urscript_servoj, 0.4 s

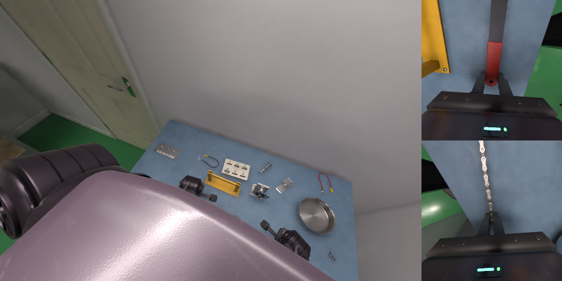R joints -35 -4 -11 108 32 -72 76, 246 -181 12, 0 0 -100, 99 -16 0, 8. L joints -38 -2 -8 111 20 -72 83, 232 193 12, 0 -1 -100, -99 -13 0, 27. Torso joints 945. Base. Camera 111 37 794, 48 29 -83, 52 -85 0
servoj([-0.6096, -0.0630, -0.1967, 1.8904, 0.5526, -1.2510, 1.3282]) # right
rq_move(237) # right
servoj([-0.6707, -0.0373, -0.1373, 1.9296, 0.3484, -1.2480, 1.4543]) # left
rq_move(191) # left
set_torso([0.945])
set_base([0.000, 0.000, 0.0000])

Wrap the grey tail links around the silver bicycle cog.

rq_move(255) # right
servoj([-0.6693, -0.0375, -0.1371, 1.9282, 0.3477, -1.2475, 1.4542]) # left
rq_move(255) # left
set_base([0.000, 0.000, 0.0002])
